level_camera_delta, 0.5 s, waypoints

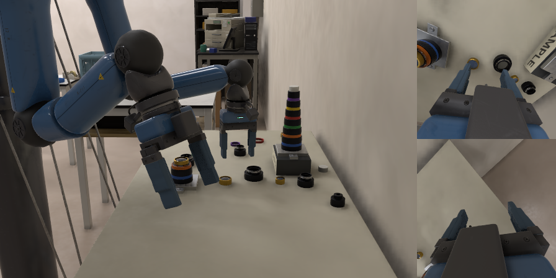R -31 273 620, 35 91 -24, -56 0 -83, 94. L 77 397 1145, -1 100 0, 98 1 18, 69. Base. Camera 480, 0 30 95, 100 1 0

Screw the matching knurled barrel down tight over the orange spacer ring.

R500500500 L547528507500489499500 B500500500
